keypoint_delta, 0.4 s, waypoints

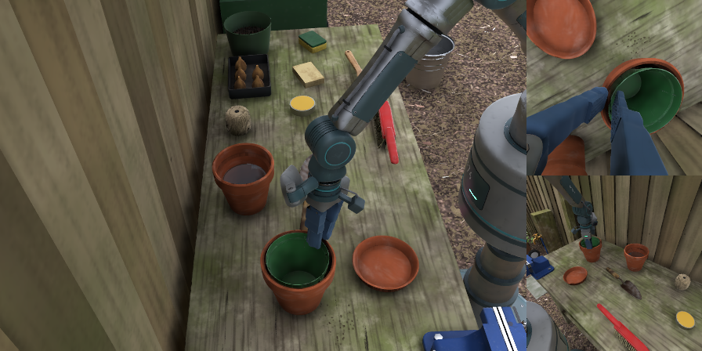R 53 866 668, -11 99 -12, -69 -16 -70, 12. Camera 1895, -5 71 71, 100 7 0

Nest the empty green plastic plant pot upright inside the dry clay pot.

R500479500503501503497500496
